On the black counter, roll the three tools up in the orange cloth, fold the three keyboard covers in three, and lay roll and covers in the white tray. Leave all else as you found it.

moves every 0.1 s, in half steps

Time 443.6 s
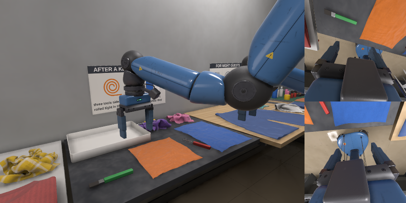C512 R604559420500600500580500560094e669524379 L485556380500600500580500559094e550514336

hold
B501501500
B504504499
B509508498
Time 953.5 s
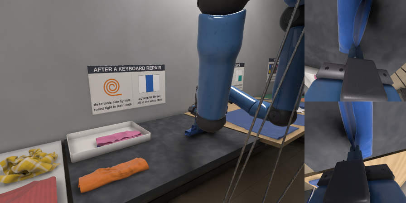C512 R595587486492598515452483586004e631553407 L562588467492599515549517414004e549546383

R462430533521498512500 L466428531521498512500
R457434535521498512500 L458434533521498512500
R449444533519500511500 L448444534519500511500
R441454533516500509500 L440454532516500509500
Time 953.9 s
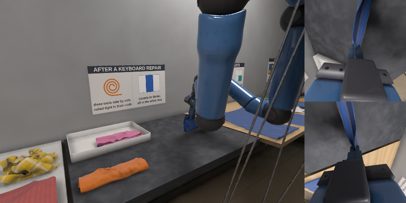C512 R585573493483594530453466581004e629552412 L553573475483594530547534419004e548545384

R435466529510500506500 L435466529512500507500
R427474527509500505500 L428474528509500505500
R424478527507500504500 L424480527507500504500
R422480526504500505500 L422482526505500503500
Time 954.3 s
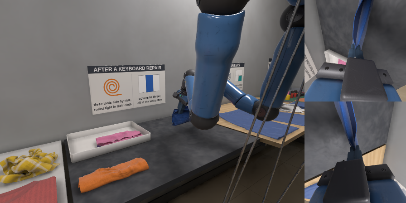C512 R570567500480591536455459579004e622550420 L537567481480591536545541421004e544544386

R423480525504500505500 L422480526504500505500
R423482525507498504500 L423480525506500506500
R423484525507498504500 L423484525
R424486523 L424488523503500502500
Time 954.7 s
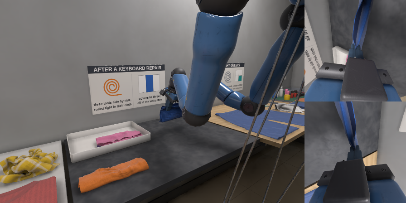C512 R554563505477589539455455577004e612547428 L522563486477589539544545422004e538542391

R422492522 L422492522503500502500
R421496521502500501500 L421496521
R419498520 L419498520
R422498519 L422498519
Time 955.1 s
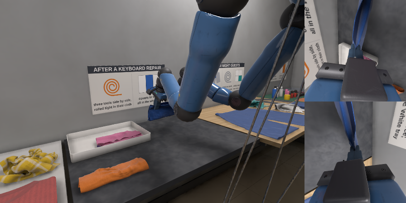C512 R535562510477589540456454577004e601541435 L502562492477589540544546423004e531539395

R431498515 L430498517
R442498512 L441498514
R459498511 L460498509
R475498507 L475500504
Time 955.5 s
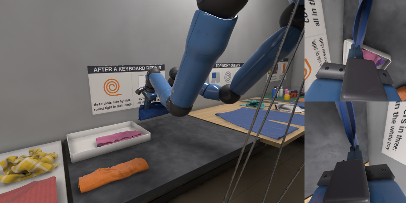C512 R522562513477589540456454577004e592534439 L490562495477589540544546423004e525536399

R490498501 L489498503
R498498499
hold
L501500498
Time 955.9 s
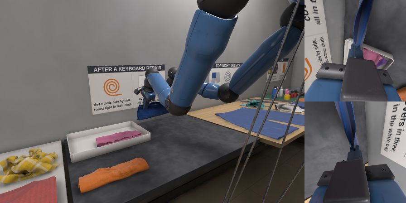C512 R520562514477588540456453576004e591533440 L488562495477588540544547423004e524535399

hold
hold
hold
R503500499
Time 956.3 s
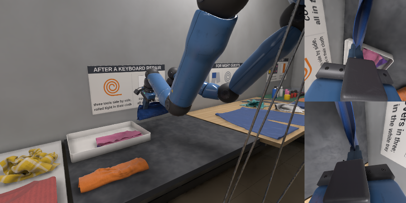C512 R520562514477588540456453576004e591533440 L488562495477588540544547423004e524535399

hold
hold
hold
hold
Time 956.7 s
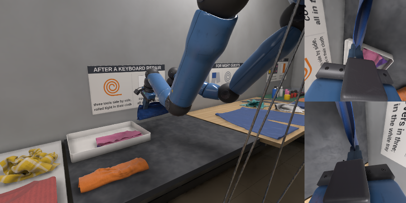C512 R520562514477588540456453577004e591534440 L488562495477588540544547423004e524535399

B499504500
B499512500
B498522500
B497532500
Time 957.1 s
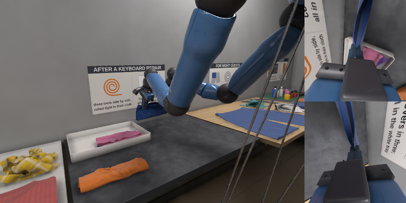C512 R518562512476588540456453577004e587534437 L486562494476588540544547423004e520535396

B496541500
B496548501
B495552501
B495554500
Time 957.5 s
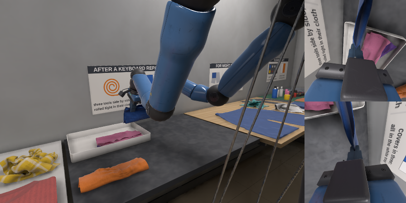C512 R499562499477588540455453576004e570534425 L467562480477588540544547423004e504535384

B495555500
B495555500
B495553500
B496548500
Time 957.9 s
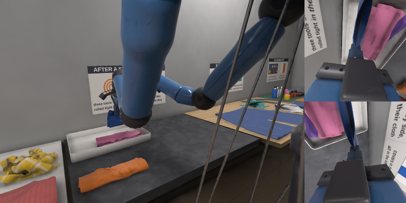C512 R479562484477588540456453576004e551534410 L447562466477588540544547423004e484535370

B496542501
B497535501
B498526500
B499516500
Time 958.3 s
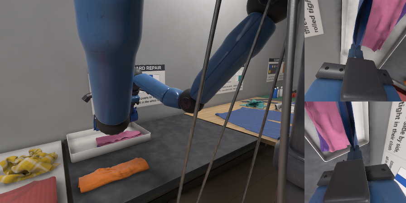C512 R465562474477588541455453576004e537534401 L433562456477588541544547423004e470535360

B499507500
hold
hold
hold
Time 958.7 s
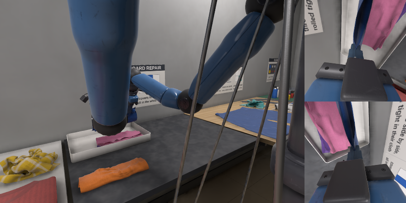C512 R465562474476588540456453576004e536534400 L432562455477588540544547423004e469535359

hold
hold
hold
hold
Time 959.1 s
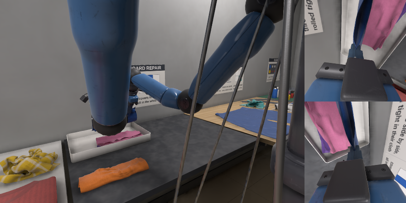C512 R464562474477588540455453576004e536534400 L432562455477588540544547423004e469535359

hold
hold
R501504503 L501504503
R498510503 L498510503
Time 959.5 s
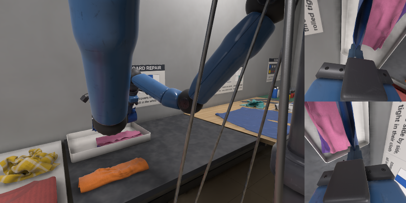C512 R465562474476588540455453576004e536534400 L432562455477588540544547423004e469535359

R498520508 L499520506
R498530511498500499500 L499530509498500499500
R501538510497500498500 L501538510497500498500
R503542506495502497500 L501542505495500497500
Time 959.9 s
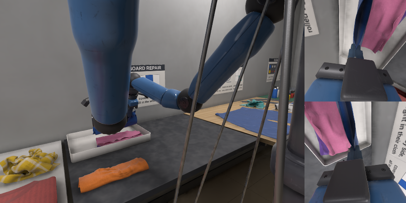C512 R464569476477589539455455577004e536533401 L432569457477589539544545423004e469535360

R506544497491502495500 L505544496493500496500
R507544488490500494500 L509544489490500494500
R511542481488500493500 L511542481486500492500
R514540476484500491500 L514540476484500491500
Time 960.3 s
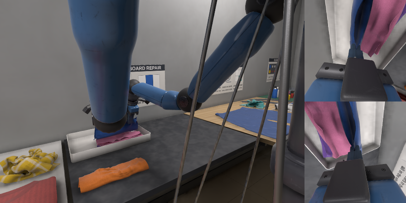C512 R466579474482593532454463581004e536532402 L434579455482593532546536419004e469534361

R516540472483500490500 L515538474483500490500
R516536472481500489500 L516536472481500489500
R515532474481500489500 L515532474481500489500
R514526476481500489500 L514528476481500489500
